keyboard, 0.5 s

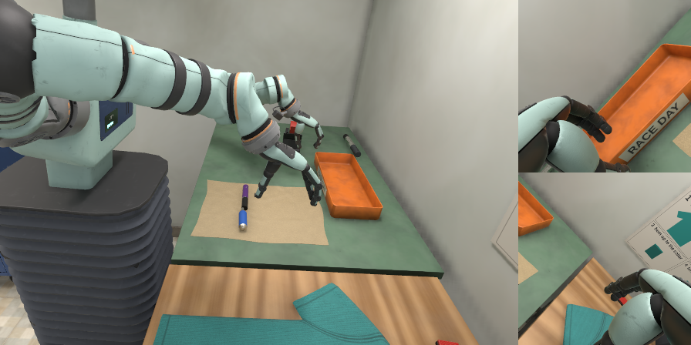R 69 320 494, 0 100 0, 100 0 -4, 81, tips 13 -10 103, 18 89 104, 3 90 105. L 179 410 931, 10 99 0, -99 10 0, 38, tips 12 -14 105, 18 -65 105, 4 -65 106. Base. Camera 1357, 3 49 87, 100 -6 0

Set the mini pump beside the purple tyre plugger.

L> d38 r14 w29 l1
